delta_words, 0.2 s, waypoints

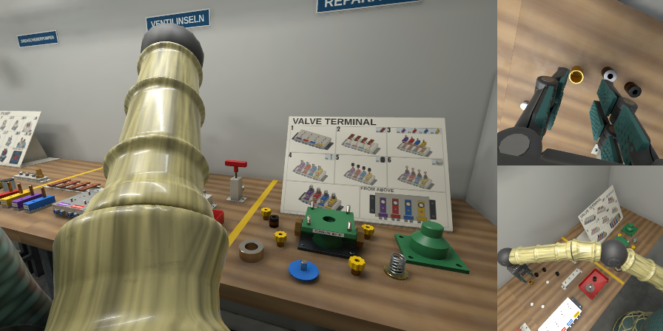R -309 205 954, 0 100 0, 97 0 -26, 39. Base. Camera 321, 0 26 96, 100 1 0

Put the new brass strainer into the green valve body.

R left 1 down 7 B500500500
